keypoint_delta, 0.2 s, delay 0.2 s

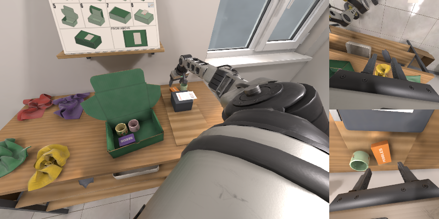R 77 446 710, -19 91 37, -89 0 -45, 74. L -427 362 -72, 5 98 21, -98 9 -16, 40. Base. Head -49 45. Camera 532, 0 71 71, 100 0 0

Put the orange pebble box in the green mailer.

R500557499498501499499501497 L500500500 B500500500 E501500
